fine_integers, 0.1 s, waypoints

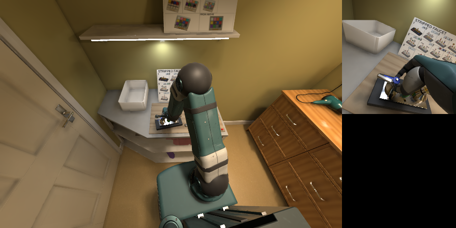R 545 112 109, 10 33 -94, 97 -25 2, 7, tips 10 31 124, 16 60 125, 6 44 68. Base. Head -12 52. Camera 14 157 821, 61 -13 -78, -21 -98 0
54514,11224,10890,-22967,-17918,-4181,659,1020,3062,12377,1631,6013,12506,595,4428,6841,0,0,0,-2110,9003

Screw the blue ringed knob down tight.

54372,10895,10778,-23304,-12477,-9173,0,1920,4362,12077,1731,4813,12107,599,4438,6352,0,0,-8,-2110,9003
